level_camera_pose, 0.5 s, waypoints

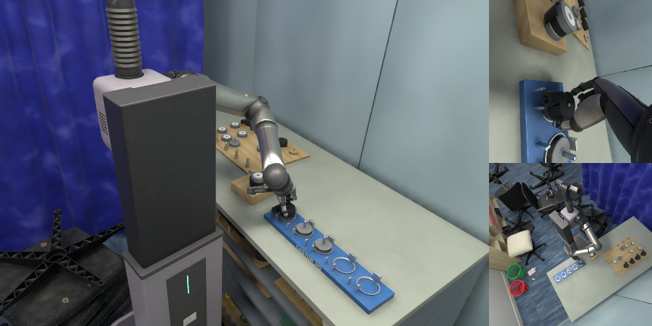R 167 706 926, 23 97 -7, 32 -1 95, 32, tips 11 9 105, 14 69 106, 5 38 53, -8 36 46. Base. Camera 763, 2 51 86, 100 -4 0
R542677482523597493532499595032t500500500i500500500m500500500r500500500 B500500500

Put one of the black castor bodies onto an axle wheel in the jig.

R542679482523597493532499595032t501499500i500502500
